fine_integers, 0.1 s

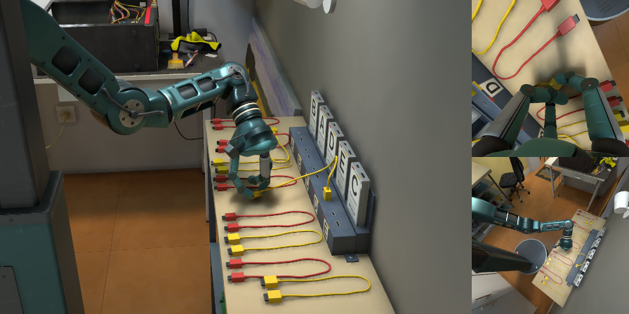R 239 -445 27, -19 -8 -98, 89 41 -20, 22, tips 0 22 125, 16 9 151, -15 9 151. Base. Camera -807 -291 688, 87 -9 -48, -10 -99 0
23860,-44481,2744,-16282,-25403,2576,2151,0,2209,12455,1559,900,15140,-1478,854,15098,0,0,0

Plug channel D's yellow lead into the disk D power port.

23873,-44810,3949,-15876,-25694,3025,678,0,2174,12387,-601,-377,13799,680,-372,13740,-1,0,-1
